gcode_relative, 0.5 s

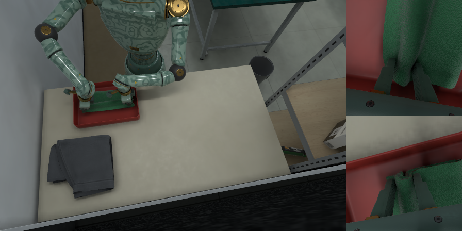R 575 -182 31, 11 -31 -94, -94 -35 0, 30. L 483 50 30, 0 1 -100, -94 -34 -1, 29. Base. Camera 965 349 1136, -38 -2 -93, -20 98 6

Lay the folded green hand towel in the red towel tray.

T1 G91 G1 X8.6 Y3.3 Z0.1 A-0.2 B0.2 C0.2 S43.1
T2 G91 G1 X8.6 Y3.3 Z-0.1 A-0.1 B0.1 C-0.1 S42.4
